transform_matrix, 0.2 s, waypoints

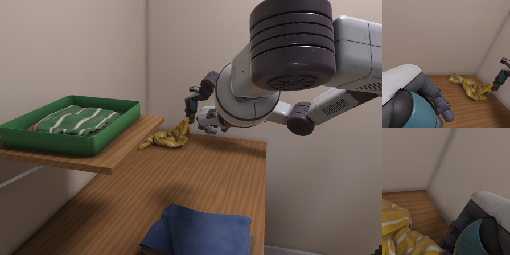R 827 -617 140, 11 4 -99, 63 -78 4, 0, tips 21 43 154, 30 62 155, 6 65 155. L 608 -114 288, -15 -75 -64, -98 18 2, 12, tips 21 -42 153, 30 -75 154, 6 -74 154. Base. Camera 468 974 669, 20 -92 -33, -97 -23 4
right matrix: 0.771 0.628 0.105 0.827 0.628 -0.777 0.036 -0.617 0.104 0.039 -0.994 0.140; gripper: 0.000; thumb: 0.021 0.043 0.154; index: 0.030 0.062 0.155; middle: 0.006 0.065 0.155
left matrix: -0.102 -0.983 -0.153 0.608 -0.634 0.183 -0.751 -0.114 0.767 0.020 -0.642 0.288; gripper: 0.012; thumb: 0.021 -0.042 0.153; index: 0.030 -0.075 0.154; middle: 0.006 -0.074 0.154
base: 0.000 0.000 0.000

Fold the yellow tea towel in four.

right matrix: 0.771 0.628 0.103 0.827 0.628 -0.777 0.039 -0.614 0.104 0.035 -0.994 0.145; thumb: 0.022 0.054 0.151; index: 0.030 0.056 0.153; middle: 0.006 0.062 0.154
left matrix: -0.102 -0.983 -0.153 0.608 -0.634 0.183 -0.751 -0.114 0.766 0.020 -0.642 0.287; thumb: 0.021 -0.041 0.153; index: 0.030 -0.074 0.155; middle: 0.006 -0.074 0.155
